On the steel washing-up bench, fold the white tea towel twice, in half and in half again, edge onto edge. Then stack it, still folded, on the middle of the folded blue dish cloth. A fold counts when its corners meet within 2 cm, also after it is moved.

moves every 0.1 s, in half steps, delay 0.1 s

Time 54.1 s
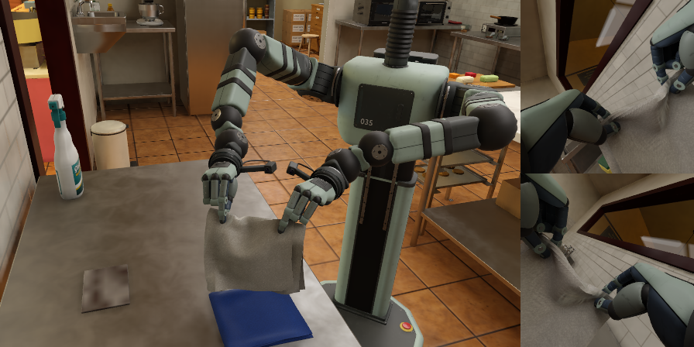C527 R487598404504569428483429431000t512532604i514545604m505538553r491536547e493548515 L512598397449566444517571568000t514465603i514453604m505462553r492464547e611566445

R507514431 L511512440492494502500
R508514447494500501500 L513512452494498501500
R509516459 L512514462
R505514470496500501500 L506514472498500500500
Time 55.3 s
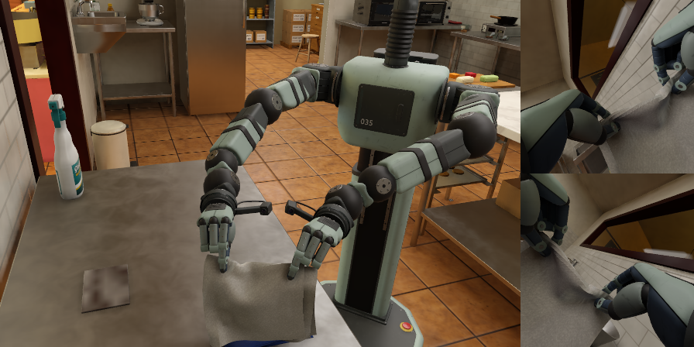C527 R488604382509563423491423436000t512532604i514544604m505538553r491536547e504577499 L514604378453560435510577563000t514465603i514453604m505462553r492464547e605571447

hold
R504496507
hold
hold
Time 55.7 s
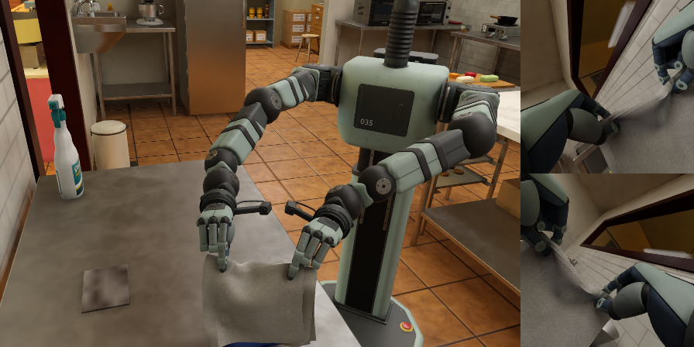C527 R488605382509563423491423436000t512532604i514544604m505538553r491536547e503576499 L514604378453560435510577563000t514465603i514453604m505462553r492464547e605571447

hold
hold
hold
hold
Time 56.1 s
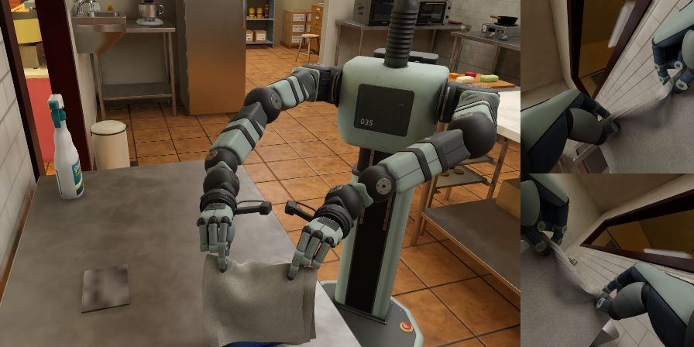C527 R488605382509563423491424436000t512532604i514544604m505538553r491536547e503576499 L514604378453560435510577563000t514465603i514453604m505462553r492464547e605571447

hold
R504520518502502500500 L503522514502502501500i502513495
R505544530 L504548528504502501500
R508558543506500499500 L508564543508500500500
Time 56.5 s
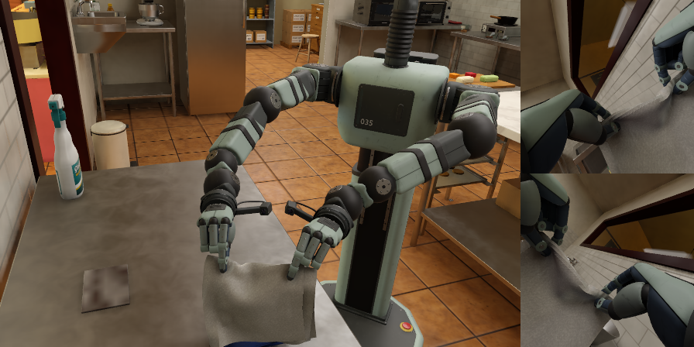C527 R488606383509564423490424436000t512532604i514544604m505538553r491536547e502575500 L514606379452560436510576564000t514465603i514453604m505462553r492464547e605572447

R511562557512500497500 L509566555512500499500
R514564569518500496500 L513566567518500496500e515532494
R513566575522500497500 L515568574521500495500i502514494
R514562571524500497500 L514564571522500497500
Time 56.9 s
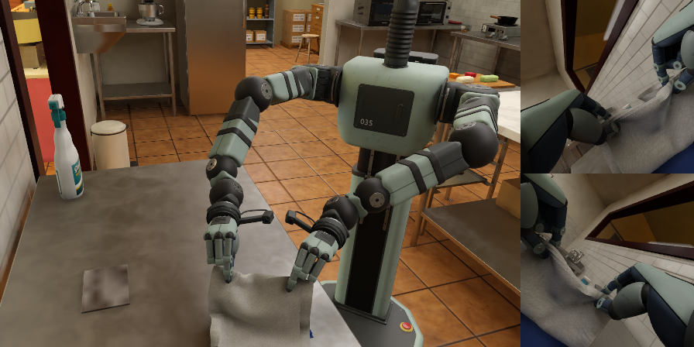C527 R490621395510569429488430430000t512532604i514544604m505538553r491536547e497570504 L516621390453566442511570571000t514466603i514453604m505462553r492464547e608577446

R513556563522500497500e482488519 L513558563522500497500
R510546551520498497500 L510546551520500497500
R509534539516498498500 L507532537516500498500
R506520525510500500500 L504520526510500498500
